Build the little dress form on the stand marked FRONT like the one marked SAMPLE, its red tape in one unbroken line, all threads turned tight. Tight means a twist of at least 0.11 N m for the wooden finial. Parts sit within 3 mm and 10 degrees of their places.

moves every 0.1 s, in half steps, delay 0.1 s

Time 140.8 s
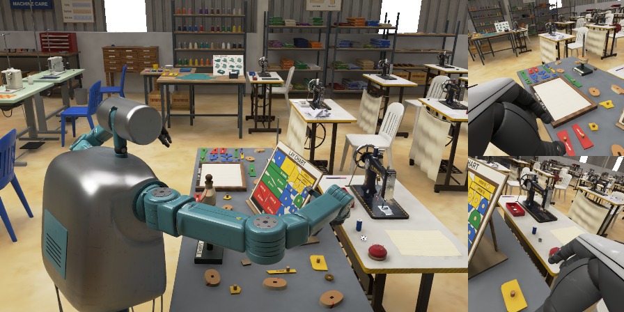C519 R576665540471588538579499562070t515489623i515605624m506543574e518624459 L431631665557582500494504400018t515476624i515430625m507457574e345636657

R520580430
R517580431
R514582431
R512580434
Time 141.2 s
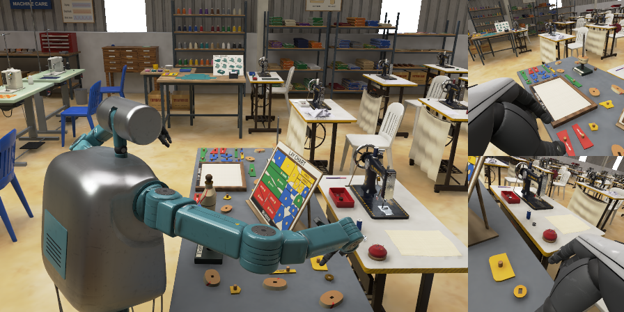C519 R580682526471588538579499562070t515489623i515605624m506543574e516628455 L431631665557582500494504400018t515476624i515430625m507457574e345636657

R508574441
R506566450e502508504
R503550466
R501530483
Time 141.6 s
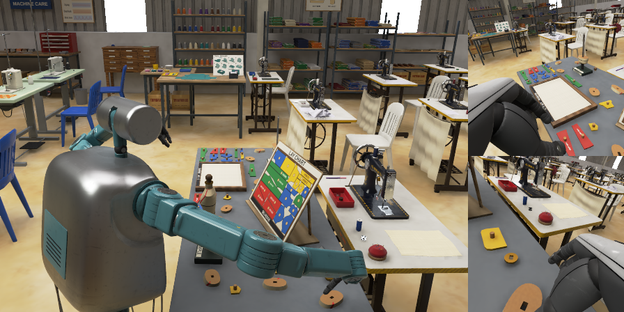C519 R581697514471588538579499562070t515489623i515605624m506543574e515631454 L431631665557582500494504400018t515476624i515430625m507457574e345636657

R498518493
hold
hold
hold
hold
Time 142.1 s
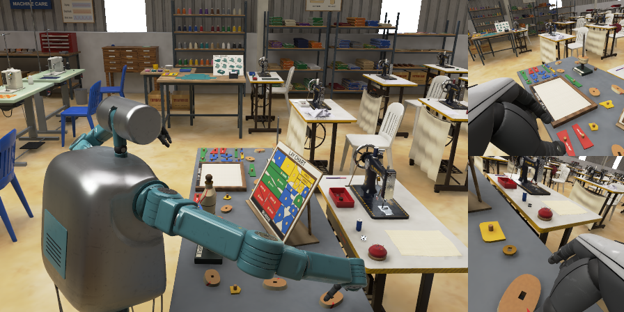C519 R581700512471588538579499562070t515489623i515605624m506543574e515632455 L431632665557582500494504400018t515476624i515430625m507457574e345636657

R497502503500498500500
R494506508
R490512515
R487518518
R486524517
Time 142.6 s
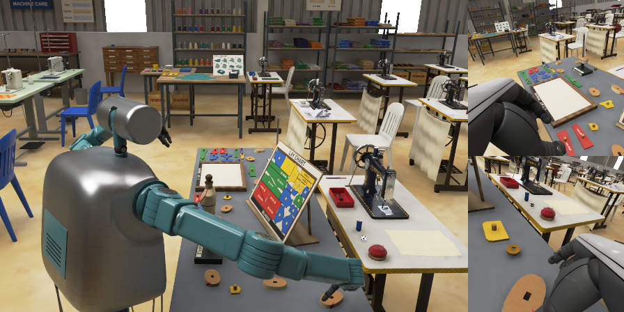C519 R580702515471588537578499562070t515489623i515605624m506543574e515632455 L431631665557582500494504400018t515476624i515430625m507457574e345636657

R488528514
R494528508
R499526502
R500522500
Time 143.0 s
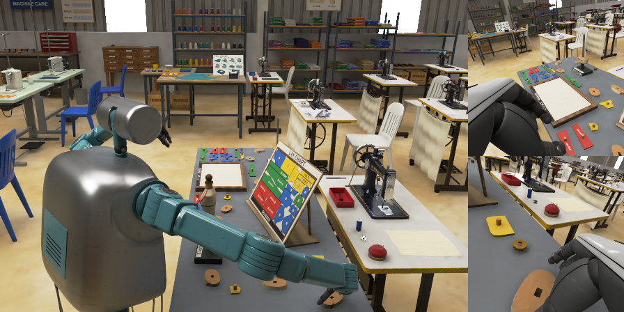C519 R578707517471588537578499563070t515489623i515605624m506543574e516634456 L431631665557582500494504400018t515476624i515430625m507457574e345636657

R500514500
R500506500
hold
hold
Rt500502501i500497501
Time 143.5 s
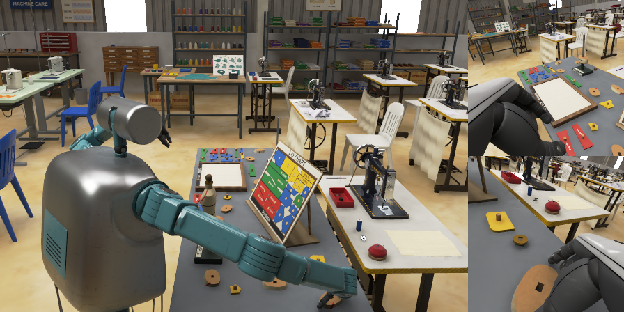C519 R578710517471588537578499562070t515489623i515605624m506543574e516636457 L431631665557582500494504400018t515476624i515430625m507457574e345636657

Rt500504501i500495501
Rt500505501
Rt500506500i500495500
Rt500504500i500494500
Ri500494500
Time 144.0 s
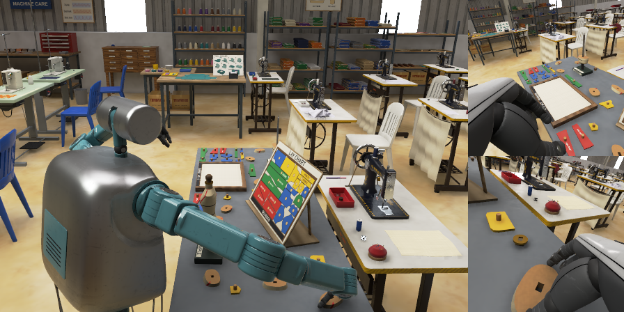C519 R578710517471588537578499562062t515493624i515599625m506543574e516636457 L431632665557582500494504400018t515476624i515430625m507457574e345636657

Ri500494500
Rt500498499i500499500
Rt500503501i500496501
Rt500510502i500492501m500500497
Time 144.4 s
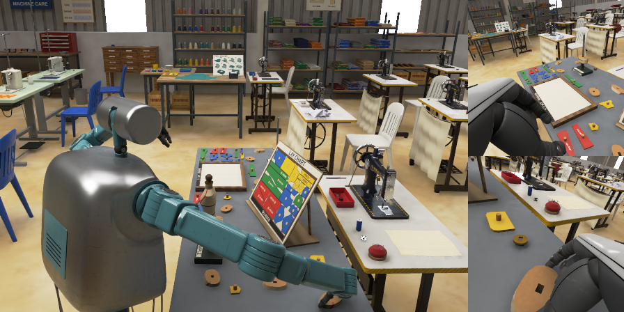C519 R578710517471588537578499562058t515495624i515593625m506543574e516636457 L431632665557582500494504400018t515476624i515430625m507457574e345636657

Rt500512502i500487501
R500502500m500500497
Ri501488500m500500497
Rm500500497
Rt500511501m500500497
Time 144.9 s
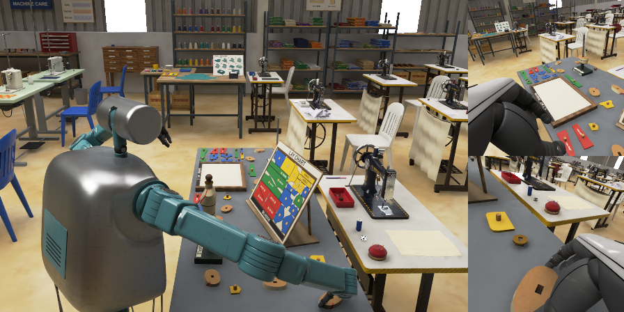C519 R578710517471588537578499562056t516496625i515591626m506543569e516636457 L431631665557582500494504400018t515476624i515430625m507457574e345636657

R500500500m500500497
R502490501
R503476503m500500497
R509454508
R514436514498502499500
